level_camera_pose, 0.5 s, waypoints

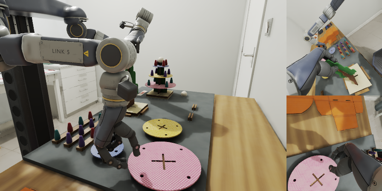R -35 263 352, 50 85 16, -81 53 -25, 22, tips 15 28 124, 24 65 125, 6 65 125, -10 40 67, -21 39 59. L -64 86 776, -6 99 -9, 38 11 92, 0, tips 15 -42 124, 24 -53 125, 6 -54 125, -10 -43 56, -22 -42 51. Base. Camera 326, 0 30 95, 100 0 0
R491566338550585516419553475022t500500500i500500500m500500500r500500500l500500500 L484522444494599491538511592000t500500500i500500500m500500500r500500500l500500500 B500500500

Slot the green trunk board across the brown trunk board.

L484523444494599491538511592000t502487495i498507497m499507497l501501501
